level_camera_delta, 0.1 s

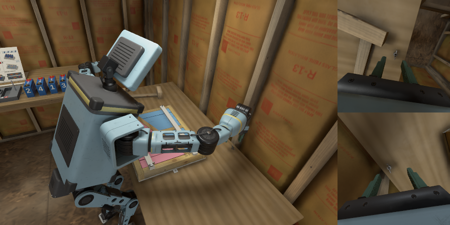R 409 773 800, 0 100 0, -100 0 -7, 71. L -321 775 1454, 0 100 -1, -35 1 94, 42. Base. Camera 843, 2 59 81, 100 -4 0

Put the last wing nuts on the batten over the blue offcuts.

R500521501500500499500 L499520504501497500500
